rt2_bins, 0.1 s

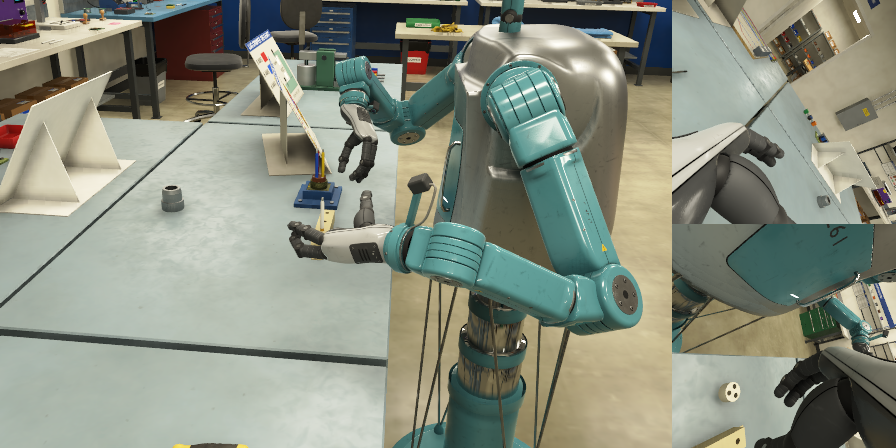R 335 -77 165, 33 23 -92, -55 83 1, 46, tips 15 16 125, 24 77 125, 6 77 125. L 332 353 249, 36 -93 5, -87 -32 38, 96, tips 15 12 123, 21 -106 124, 4 -106 125. Base. Camera 251 1213 619, 8 -91 -41, -100 -10 2

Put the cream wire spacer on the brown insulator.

0 125 137 126 127 128 142 132 128 128 128 128 128 128 128 128 128 128 128 128 128 128 128 0 128 128 128 128 128 128 128 128 128 128 128 128
